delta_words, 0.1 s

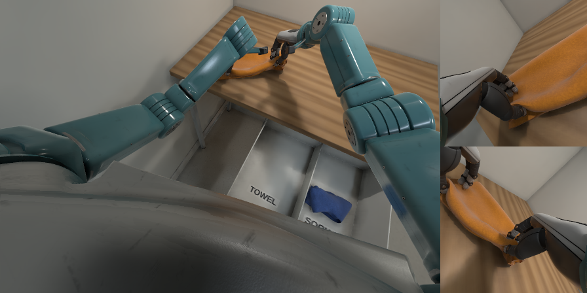R 220 389 538, -4 99 12, -29 -12 95, 4, tips 18 37 125, 27 54 126, 5 57 125. L 20 406 528, -5 99 14, 32 15 -93, 40, tips 15 -18 125, 21 -74 127, 4 -74 126. Base. Camera 1284, 0 91 40, 100 0 0

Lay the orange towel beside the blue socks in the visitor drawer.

R right 0 tipaway 0 close 4t501526488i493483492m500491496 L right 1 near 4 open 18t500508499i500491498m500491500 B500500500
